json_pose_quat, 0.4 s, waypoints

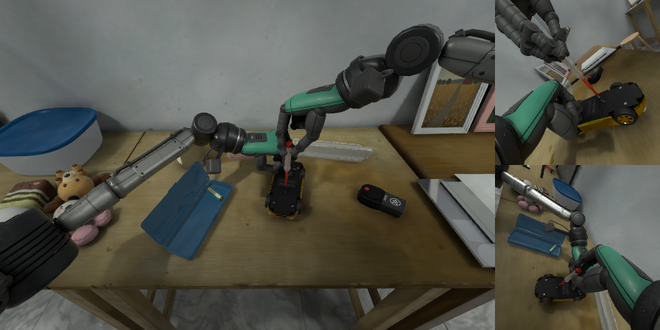R 555 -46 164, -2 12 -99, 54 83 9, 0, tips 14 42 123, 26 58 126, 6 49 124, -10 43 56, -22 41 51. L 613 -48 50, 7 -48 -87, -8 87 -49, 0, tips 21 -44 80, 17 -51 125, 6 -43 74, -10 -40 66, -23 -39 60. Base. Head 5 25. Camera 220 8 419, 74 7 -66, 8 -100 -2
{"right": {"position": [0.555, -0.046, 0.164], "rotation": [0.028, -0.283, -0.957, -0.055], "gripper": 0.000, "thumb": [0.014, 0.042, 0.123], "index": [0.026, 0.058, 0.126], "middle": [0.006, 0.049, 0.124], "ring": [-0.010, 0.043, 0.056], "little": [-0.022, 0.041, 0.051]}, "left": {"position": [0.613, -0.048, 0.050], "rotation": [0.024, -0.049, 0.966, -0.251], "gripper": 0.000, "thumb": [0.021, -0.044, 0.080], "index": [0.017, -0.051, 0.125], "middle": [0.006, -0.043, 0.074], "ring": [-0.010, -0.040, 0.066], "little": [-0.023, -0.039, 0.060]}, "base": [0.000, 0.000, 0.000], "head": [0.081, 0.429]}

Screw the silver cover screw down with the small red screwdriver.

{"right": {"position": [0.549, -0.053, 0.160], "rotation": [0.009, -0.273, -0.958, -0.091], "thumb": [0.016, 0.057, 0.116], "index": [0.022, 0.045, 0.121], "middle": [0.005, 0.043, 0.120], "little": [-0.021, 0.041, 0.052]}, "left": {"position": [0.613, -0.048, 0.041], "rotation": [0.022, -0.049, 0.968, -0.246], "index": [0.017, -0.051, 0.124], "middle": [0.006, -0.044, 0.075], "ring": [-0.010, -0.040, 0.067], "little": [-0.022, -0.038, 0.060]}, "head": [0.078, 0.429]}
